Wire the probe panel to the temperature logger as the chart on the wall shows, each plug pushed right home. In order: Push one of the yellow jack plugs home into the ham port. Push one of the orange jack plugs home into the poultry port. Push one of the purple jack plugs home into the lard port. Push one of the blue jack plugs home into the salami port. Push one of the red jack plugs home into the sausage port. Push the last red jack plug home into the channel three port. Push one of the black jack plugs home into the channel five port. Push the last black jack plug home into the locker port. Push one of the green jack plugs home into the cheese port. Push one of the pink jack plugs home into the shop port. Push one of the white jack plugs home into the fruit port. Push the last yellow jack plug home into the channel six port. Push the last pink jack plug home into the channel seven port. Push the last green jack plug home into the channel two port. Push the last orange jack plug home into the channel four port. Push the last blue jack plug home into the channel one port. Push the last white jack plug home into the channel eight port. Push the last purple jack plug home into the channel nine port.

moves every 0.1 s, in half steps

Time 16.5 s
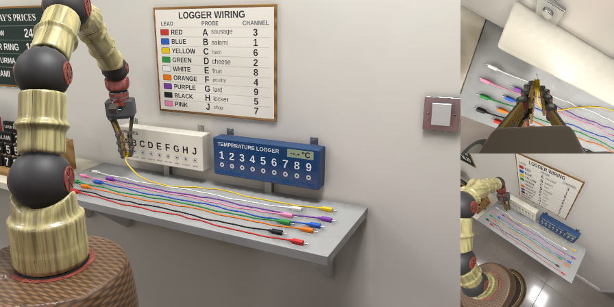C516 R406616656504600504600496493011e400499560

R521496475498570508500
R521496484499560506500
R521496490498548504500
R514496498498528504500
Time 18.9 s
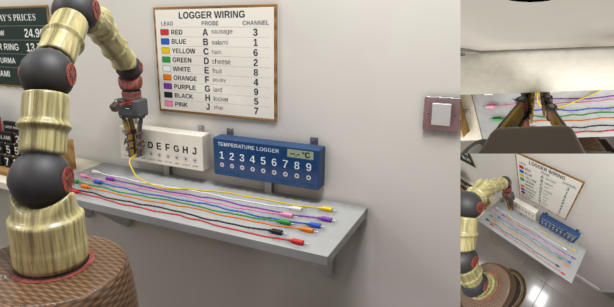C516 R414616658501600500588500452011e404501563

R513492518
R513492520
R511490514
hold
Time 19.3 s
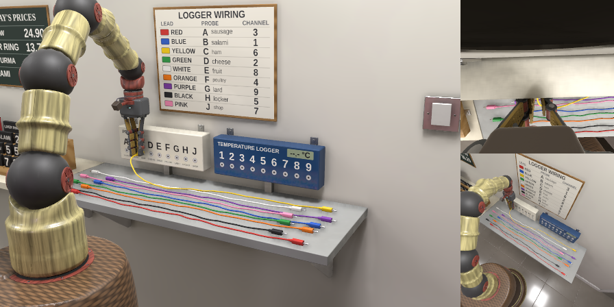C516 R415616659500600499588500452011e405503566

hold
R505494507
R502494501505500498511
R503494499
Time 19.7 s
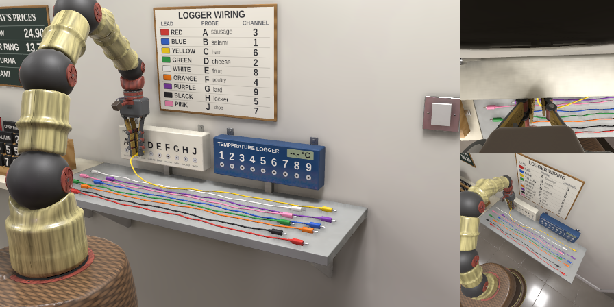C516 R415616659500600500588500452011e405503565

hold
hold
hold
R501496498503502499500
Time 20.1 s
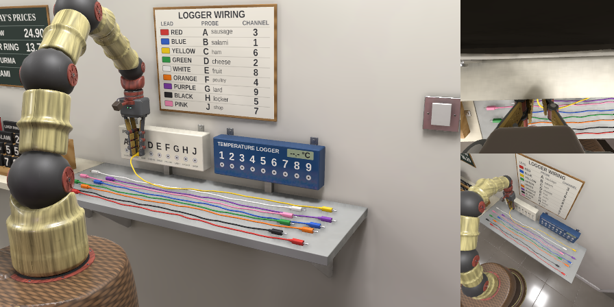C516 R415615660500600501588500452018e405502564

hold
hold
hold
hold
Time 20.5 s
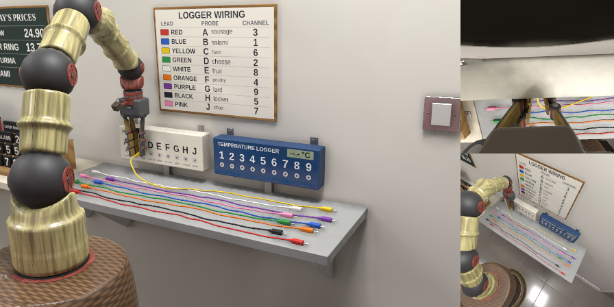C516 R415616660501600501588500452022e404502564

R497486492500498500500
R491476482500494500500
R471470461500480500500
R450474439500462500500
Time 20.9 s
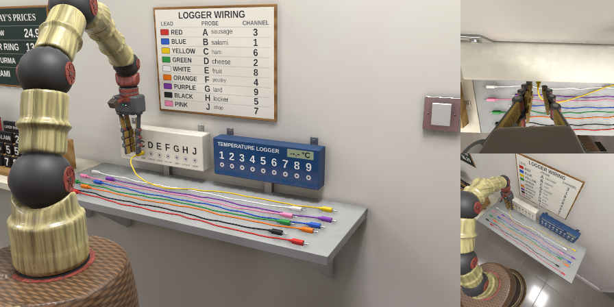C516 R411612655501600501592500461022e403499560

R433482428500442500500
R429490428500428500500
R429496436497418501500
R432498444497416501500
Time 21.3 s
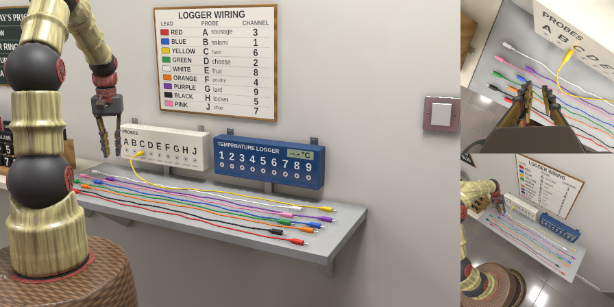C516 R396610641500600502599499513022e397492548

R434498449497416501500
R435498452497416501500
R440508459497416501500
R449524472497418501500
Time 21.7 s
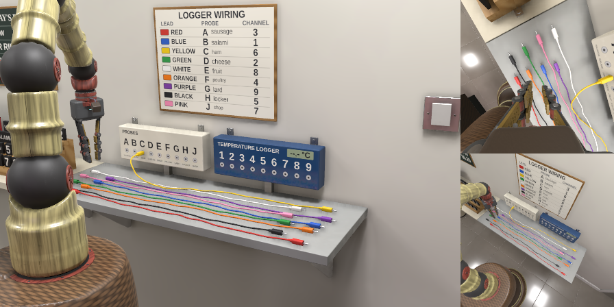C516 R382612632500600500573500568022e393489542

R464552487497430501500
R477574497499448502500
R487570498499468502500
R495546497502486501500
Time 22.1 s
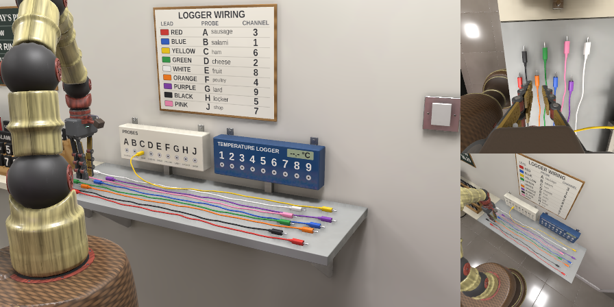C516 R378626632500600499547501588022e390494548

R500518496502496501500
hold
hold
hold
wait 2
